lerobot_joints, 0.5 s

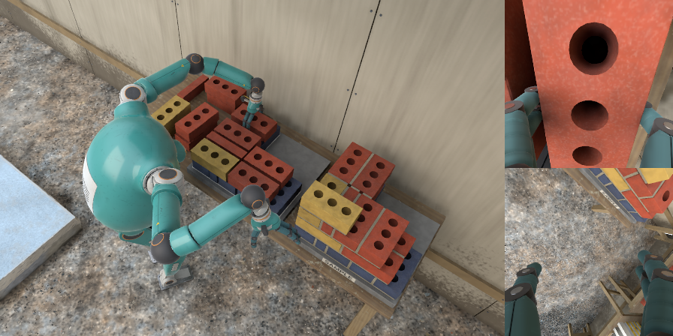R joints 101 134 -60 105 -78 97 -155, 310 -595 466, 26 -26 -93, 85 -39 35, 126, tips 0 -75 146, 12 74 147, -12 74 147. L joints 106 46 -96 64 -72 74 65, 603 173 142, -6 -4 -100, 88 46 -7, 96, tips 0 61 145, 12 -53 147, -12 -53 147. Torso joints 436. Base. Camera -60 -1108 1704, 28 53 -80, 91 -42 4
{"right_j1.pos": 101.5, "right_j2.pos": 133.8, "right_j3.pos": -59.8, "right_j4.pos": 104.8, "right_j5.pos": -78.5, "right_j6.pos": 97.3, "right_j7.pos": -154.9, "right_grip.pos": 100, "right_thumb_x.pos": 0.0, "right_thumb_y.pos": -74.9, "right_thumb_z.pos": 145.6, "right_index_x.pos": 11.5, "right_index_y.pos": 73.6, "right_index_z.pos": 146.7, "right_middle_x.pos": -11.5, "right_middle_y.pos": 73.6, "right_middle_z.pos": 146.7, "left_j1.pos": 105.9, "left_j2.pos": 46.2, "left_j3.pos": -95.8, "left_j4.pos": 64.3, "left_j5.pos": -71.8, "left_j6.pos": 73.7, "left_j7.pos": 64.7, "left_grip.pos": 76, "left_thumb_x.pos": 0.0, "left_thumb_y.pos": 60.5, "left_thumb_z.pos": 145.4, "left_index_x.pos": 11.5, "left_index_y.pos": -52.8, "left_index_z.pos": 147.0, "left_middle_x.pos": -11.5, "left_middle_y.pos": -52.7, "left_middle_z.pos": 147.0, "t1.pos": 435.7, "forward.pos": 0.0, "left.pos": 0.0, "turn_left.pos": 0.0}

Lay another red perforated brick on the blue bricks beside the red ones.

{"right_j1.pos": 101.4, "right_j2.pos": 133.8, "right_j3.pos": -59.9, "right_j4.pos": 104.9, "right_j5.pos": -78.5, "right_j6.pos": 97.3, "right_j7.pos": -154.9, "right_grip.pos": 100, "right_thumb_x.pos": 0.0, "right_thumb_y.pos": -74.9, "right_thumb_z.pos": 145.6, "right_index_x.pos": 11.5, "right_index_y.pos": 73.6, "right_index_z.pos": 146.8, "right_middle_x.pos": -11.5, "right_middle_y.pos": 73.6, "right_middle_z.pos": 146.8, "left_j1.pos": 105.9, "left_j2.pos": 46.4, "left_j3.pos": -95.9, "left_j4.pos": 64.9, "left_j5.pos": -72.1, "left_j6.pos": 73.3, "left_j7.pos": 65.1, "left_grip.pos": 82, "left_thumb_x.pos": 0.0, "left_thumb_y.pos": 64.9, "left_thumb_z.pos": 145.0, "left_index_x.pos": 11.5, "left_index_y.pos": -56.8, "left_index_z.pos": 147.2, "left_middle_x.pos": -11.5, "left_middle_y.pos": -56.7, "left_middle_z.pos": 147.2, "t1.pos": 435.9, "forward.pos": -0.1, "left.pos": 0.0, "turn_left.pos": 0.0}
